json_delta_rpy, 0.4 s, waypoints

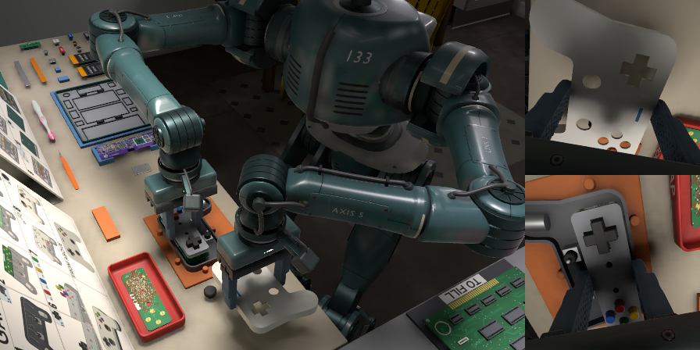R 451 -56 45, 0 -1 -100, 94 -34 1, 39. L 490 138 72, 1 0 -100, 94 -33 1, 77. Base. Camera 907 441 725, -62 -45 -64, -62 78 5

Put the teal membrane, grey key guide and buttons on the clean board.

{"right": {"position": {"x": 0.0, "y": -0.1, "z": -10.6}, "rotation": {"roll": 0.1, "pitch": 0.2, "yaw": 0.2}, "grip": 0.01}, "left": {"position": {"x": 0.0, "y": 0.0, "z": 0.1}, "rotation": {"roll": 0.0, "pitch": 0.2, "yaw": -0.4}, "grip": 0.61}, "base": {"forward": -0.2, "left": -0.1, "turn_left": 0.0}}
